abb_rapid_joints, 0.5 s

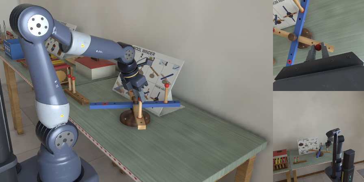R joints 9 -2 109 0 48 0, 420 -58 179, 41 -6 -91, -16 -99 0, 20. Torso joints 391. Base. Camera -358 -704 625, 70 60 -38, 66 -75 3
MoveAbsJ [9.4,-1.6,108.6,0.5,48.4,-0.3], vmax, fine, tool0;
g_MoveTo 20.4;
Set_torso [391.0];
Set_base [0.0,0.0,0.0];

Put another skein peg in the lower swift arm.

MoveAbsJ [9.4,-1.5,108.7,0.4,48.2,-0.3], vmax, fine, tool0;
g_MoveTo 36.8;
Set_base [0.0,0.1,0.0];
